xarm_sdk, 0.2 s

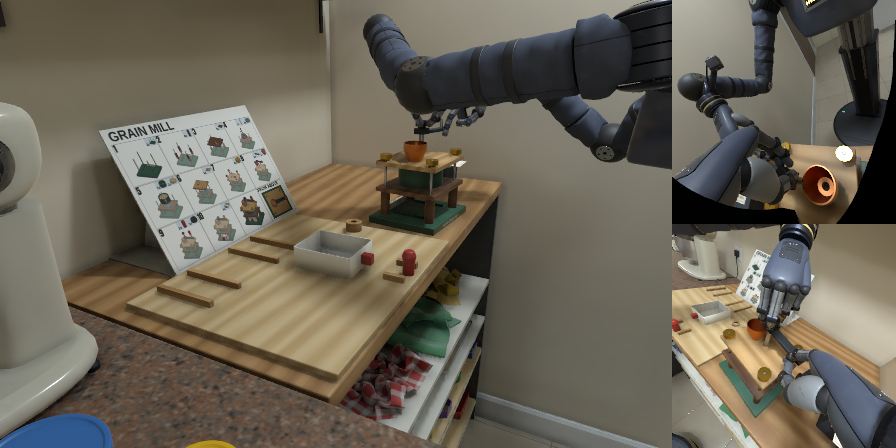R 529 -69 1095, -22 26 -94, 77 64 0, 0, tips 32 78 95, 29 110 121, 5 40 64, -10 37 59, -22 37 54. L 566 68 1137, 0 0 -100, 60 80 0, 8, tips 21 -38 122, 23 -57 123, 6 -65 125, -10 -43 56, -22 -42 51. Camera -155 956 1308, 71 -61 -35, -65 -76 -1
right.set_servo_cartesian([528.8, -69.1, 1094.9, 179.9, -19.8, 129.9])
right.set_gripper_position(0)
right.move_thumb(32.5, 78.4, 94.8)
right.move_index(29.0, 109.8, 121.5)
right.move_middle(5.3, 40.1, 63.7)
right.move_ring(-10.0, 37.2, 59.0)
right.move_little(-22.2, 37.2, 54.4)
left.set_servo_cartesian([566.0, 68.1, 1136.6, -179.9, 0.2, 143.1])
left.set_gripper_position(70)
left.move_thumb(21.4, -37.6, 122.3)
left.move_index(22.9, -56.5, 123.4)
left.move_middle(6.0, -64.7, 124.9)
left.move_ring(-10.4, -42.6, 55.8)
left.move_little(-21.9, -41.6, 50.7)

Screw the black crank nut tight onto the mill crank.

right.set_servo_cartesian([529.8, -69.9, 1094.3, 180.0, -19.9, 129.9])
right.move_thumb(33.3, 77.9, 94.5)
right.move_index(28.9, 110.1, 121.4)
right.move_middle(5.3, 39.8, 63.9)
right.move_ring(-10.1, 37.2, 58.9)
right.move_little(-22.0, 37.2, 54.2)
left.set_servo_cartesian([568.4, 66.3, 1137.2, -180.1, 0.3, 143.3])
left.set_gripper_position(210)
left.move_thumb(15.3, -26.0, 124.3)
left.move_index(23.9, -68.3, 125.5)
left.move_middle(6.0, -68.7, 124.9)
left.move_ring(-10.4, -41.0, 62.1)
left.move_little(-20.9, -40.0, 55.9)
